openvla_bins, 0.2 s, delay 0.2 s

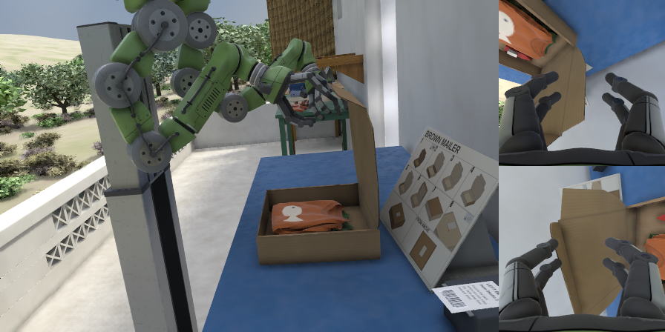R 168 -148 1051, 86 49 -12, -39 81 44, 69, tips 18 -43 147, 18 43 146, -18 43 146, -18 -43 147. L 284 -183 1434, 45 86 -23, 78 -25 57, 70, tips 18 43 147, 18 -43 146, -18 -42 146, -18 43 147. Base. Camera 544, -12 -96 -26

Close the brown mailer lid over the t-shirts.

126 138 111 140 132 142 140 128 128 128 128 128 128 128 128 128 128 128 128 128 128 128 128 128 128 142 128 128 128 128 128 128 128 128 128 128 128 128 128 128 128
